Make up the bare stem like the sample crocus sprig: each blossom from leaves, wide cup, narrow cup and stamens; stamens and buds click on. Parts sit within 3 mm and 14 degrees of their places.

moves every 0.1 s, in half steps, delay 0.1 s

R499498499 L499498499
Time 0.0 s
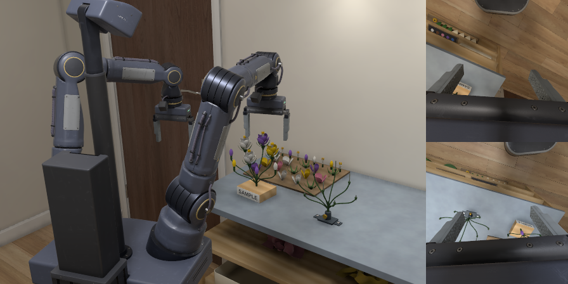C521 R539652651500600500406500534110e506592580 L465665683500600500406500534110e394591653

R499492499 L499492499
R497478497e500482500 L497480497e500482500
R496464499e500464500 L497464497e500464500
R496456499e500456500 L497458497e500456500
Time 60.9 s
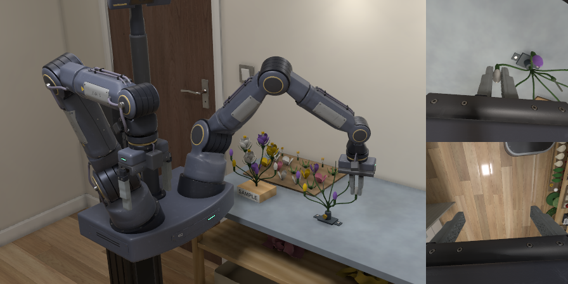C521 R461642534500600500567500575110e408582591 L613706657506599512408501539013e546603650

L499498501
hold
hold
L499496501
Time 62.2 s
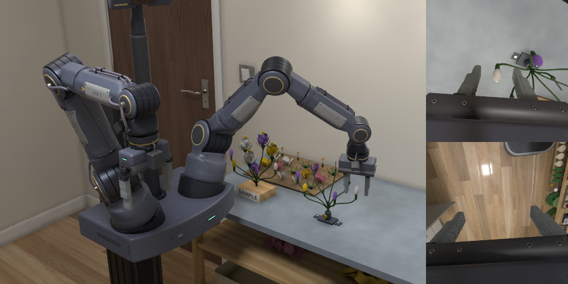C521 R461642534500600500567500575110e407582591 L613706657505599513408500539053e545603650

L498438506
L493416520497502500500e469464523
L487410539496504502500e465458539
L480428568496504502500
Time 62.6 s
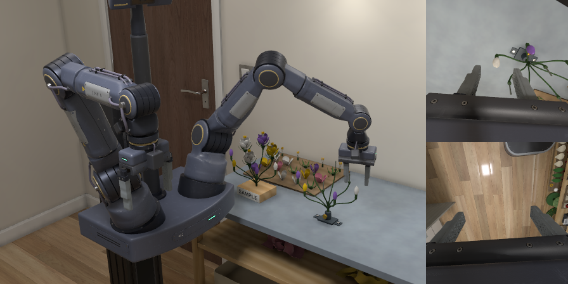C521 R461642534500600500567500575110e407582591 L612694659506599512408500540053e541597653

L473460591497504503500
L469486604497504503500
L470506607496504502500
L470520607496504502500
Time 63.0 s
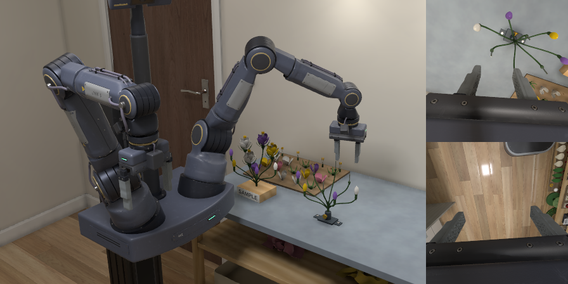C521 R461642534500600500567500575110e408582591 L607684677504600509410500543053e535589667

L471526602499506501500
L472534601499506501500
L472540598496504502500
L472546598496504502500
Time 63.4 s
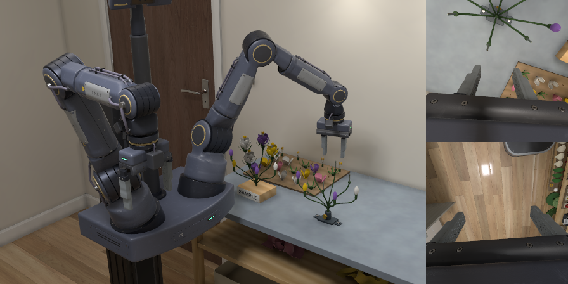C521 R461642534500600500567500575110e408582591 L601690700503600506411500547053e536588679

L472550595496504502500
L472558592497504503500
L474564589499504501500
L475570582497504500500
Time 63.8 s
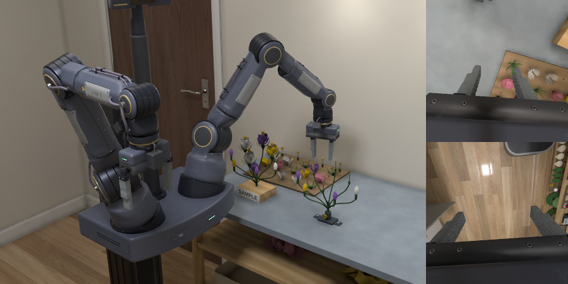C521 R462642534500600500567500575110e408582591 L595701721502600503413500549053e543592688

L477574574496504502500
L482576556496504502500
L485574538497504500500
L491558519
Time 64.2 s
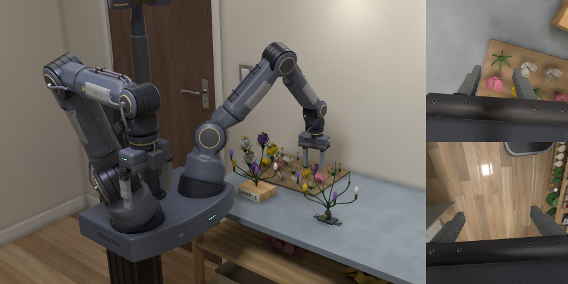C521 R462642534500600500567500575110e408582591 L591718737500600500415500552053e554602697

L496538507
L499516501
hold
L499498499500500500500
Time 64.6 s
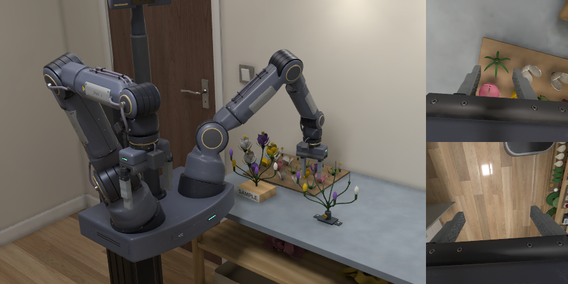C521 R462642534500600500567500575110e408582591 L590728739500600500415500553053e559608701

hold
L497500500
L497518500
L497536500
L499538501
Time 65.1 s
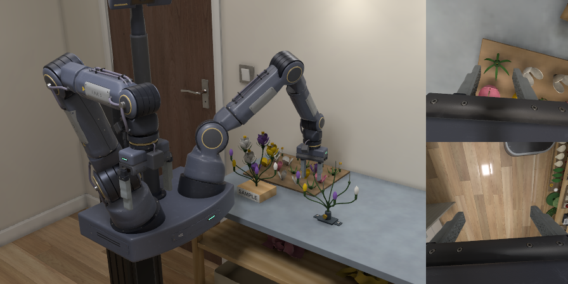C521 R462642534500600500567500575110e408582591 L590731739500600500415500553053e560609701

L497532500
L497524500
L497518500
hold
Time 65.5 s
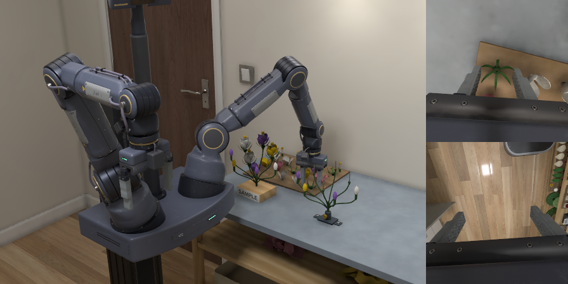C521 R462642534500600500567500575110e408582591 L590738739500600500415500553053e563614703

L499500501
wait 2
L497498500500500500497
L497498500500500500496
hold
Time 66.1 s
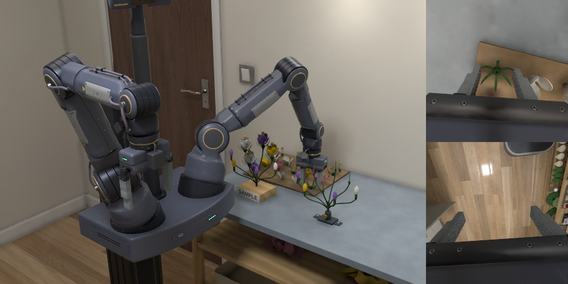C521 R462642534500600500567500575110e408582591 L590738739500600500415500553053e564615703

L500500500500500500497
hold
L497498500500500500497
hold
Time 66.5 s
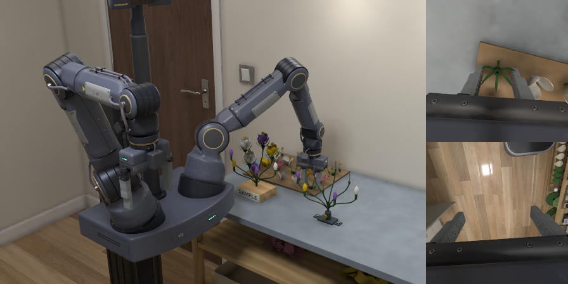C521 R462642534500600500567500575110e408582591 L590738739500600500415500553043e564615703

L497498500500500500497
hold
hold
L499496501
L499484501
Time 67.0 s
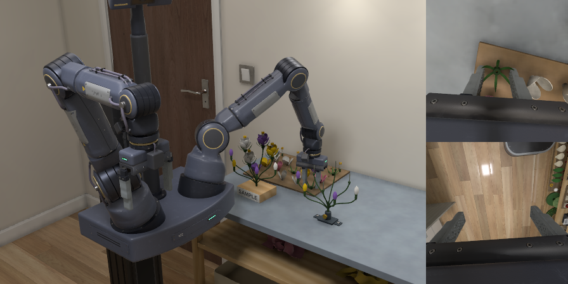C521 R462642534500600500567500575110e408582591 L590738739500600500415500553041e564615703

L499468499
L498444496500500500497
L498420490500500500496
L497404479500500500509
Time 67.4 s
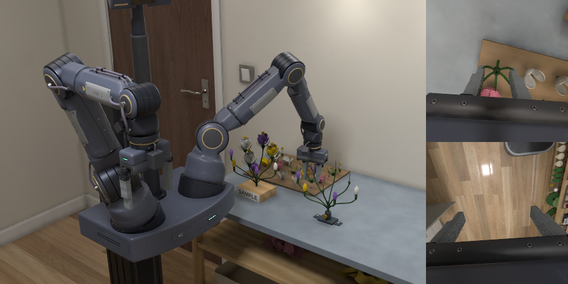C521 R462642534500600500567500575110e408582591 L590729739500600500415500553040e561611701

L495398466
L496402451500500500497e438438461
L498408436500498500500
L497420422499492501500
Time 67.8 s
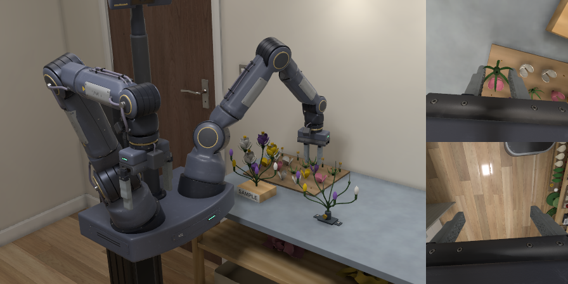C521 R462642534500600500567500575110e408582591 L590707730500600500415500553039e548596694

L495434415499486501500
L496448414500484500497
L497472449500490500500
L498492485500496500497
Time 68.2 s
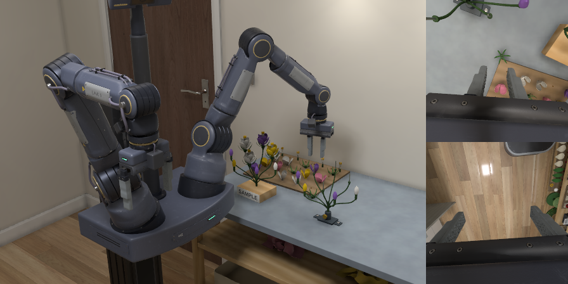C521 R461642534500600500567500575110e408582591 L589694712500600500410500545033e534587689

hold
L500500503499500501497
hold
L499500501500500500497
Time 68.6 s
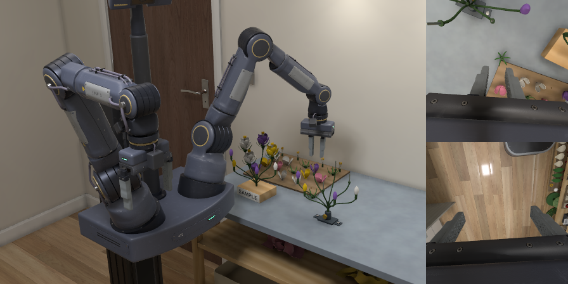C521 R462642534500600500567500575110e408582591 L589694712500600500410500544027e533586688

hold
L497498500500500500497
hold
L499498501500500500497
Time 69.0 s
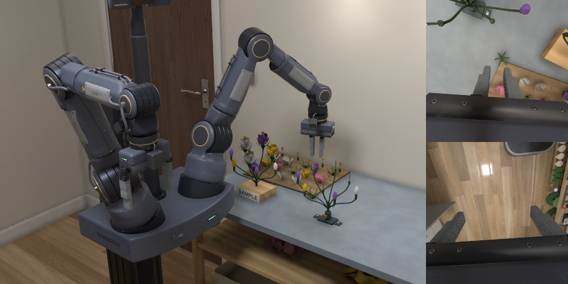C521 R462642534500600500567500575110e408582591 L589694712499600500410500544021e533586688

hold
L497498500500500500497
hold
L497500500500500500497
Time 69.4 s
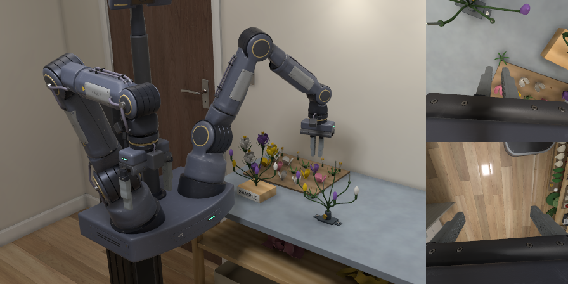C521 R462642534500600500567500575110e408582591 L589694712499600500410499544015e533586688

L499500501
L499500501500500500497
L499498501
L497498500500500500497
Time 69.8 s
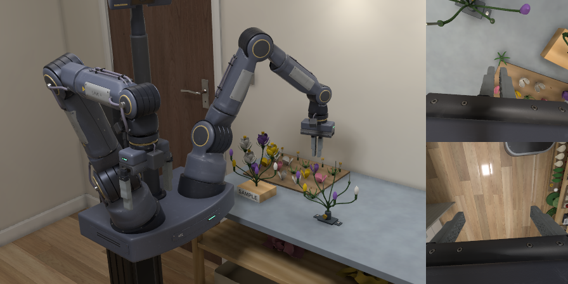C521 R462642534500600500567500575110e408582591 L589694712499600500410499544008e534586688

hold
L499506504500494497540
L498518511500478494540
L497536519501468496540
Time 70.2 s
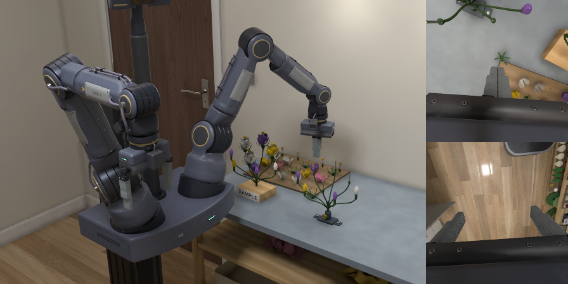C521 R462642534500600500567500575110e408582591 L589696712501600500408500540000e534586688

L499554523501464496540
L499568526501464496539
L497572527502464494500
L497572527502464494500
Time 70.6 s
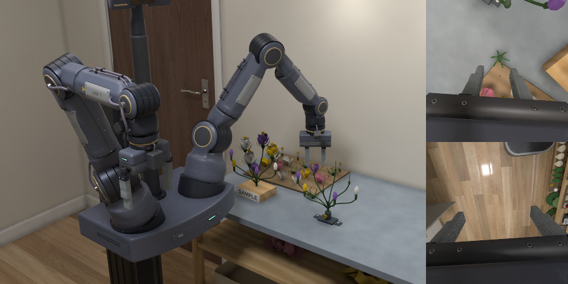C521 R462642534500600500567500575110e408582591 L589708717503600502401503514050e542591686

L497572524502464494500
L498566520504466493500
L497562516504466493500
L498550511501472496500
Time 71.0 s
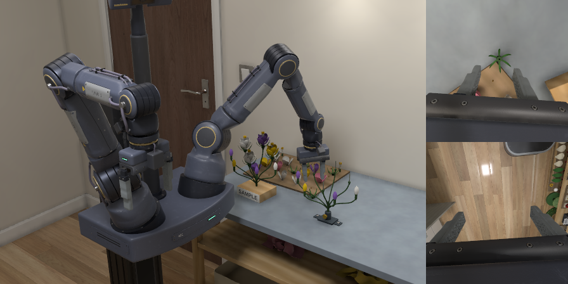C521 R462642534500600500567500575110e408582591 L589724722507600506401508487053e554600686

L498534506501486499500
L499518501
L499506499
L497500500
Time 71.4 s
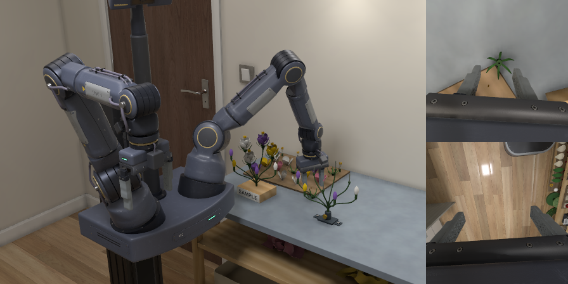C521 R462642534500600500567500575110e408582591 L589731723507599507403509477053e559606687

hold
hold
L497516500
L497532500
L497534503
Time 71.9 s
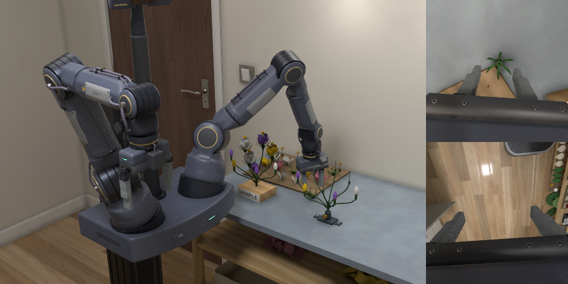C521 R462642534500600500567500575110e408582591 L589733723508599507403509477053e560607688

L499526501
L497520500
L497514500
hold
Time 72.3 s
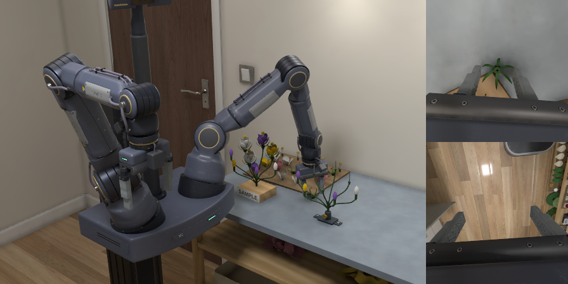C521 R462642534500600500567500575110e408582591 L589739723507599507403509477053e563611690

L499502501
hold
hold
L497498500500500500497
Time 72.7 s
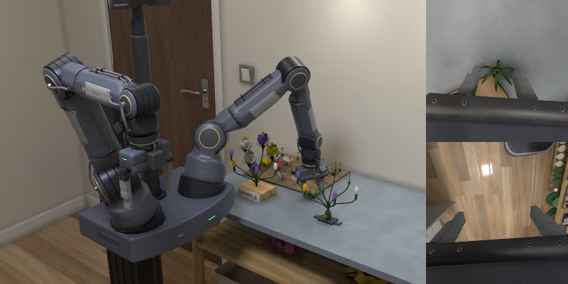C521 R462642534500600500567500575110e408582591 L589740723507599507403509477053e564612691

hold
hold
hold
L500498500500500500497
hold
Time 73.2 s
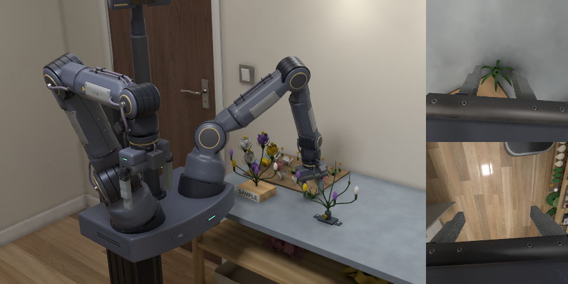C521 R462642534500600500567500575110e408582591 L589740723507599507403509477047e564612690

L497498500499500499497
hold
L499498501500500500497
hold
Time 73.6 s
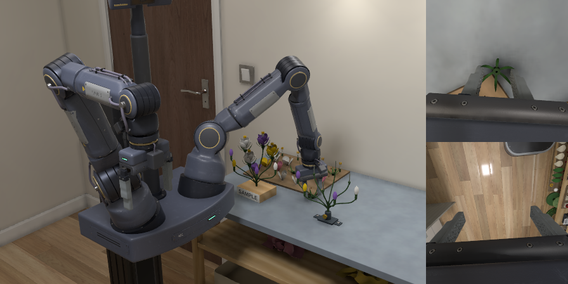C521 R462642534500600500567500575110e408582591 L589740723508599507403509477042e563612691

L497500500500500500497
hold
L497496500
L497486500
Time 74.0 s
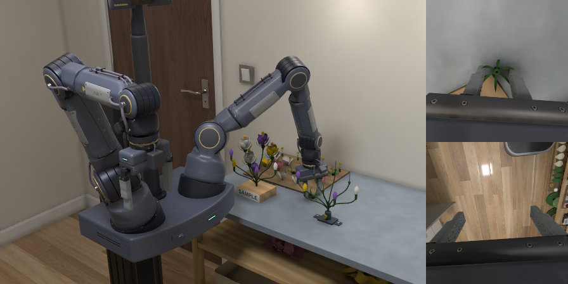C521 R462642534500600500567500575110e408582591 L589740723508599507403509477041e563612691

L499470501500502500500
L499444499499506501500
L498420496499510501500
L498406493499514501497
